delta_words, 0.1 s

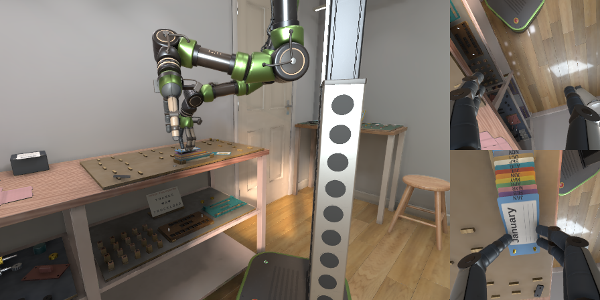R -186 212 1024, -3 100 -7, 64 -4 -76, 39, tips 0 -30 146, 12 26 147, -12 26 146. L -141 82 614, 0 100 0, 27 0 -96, 126, tips 0 75 145, 12 -74 147, -12 -74 147. Base. Camera 295, -1 22 98, 100 3 0

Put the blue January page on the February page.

R down 7 close 15t500504499i500497498m500497499 L right 0 tipaway 0 B500500500
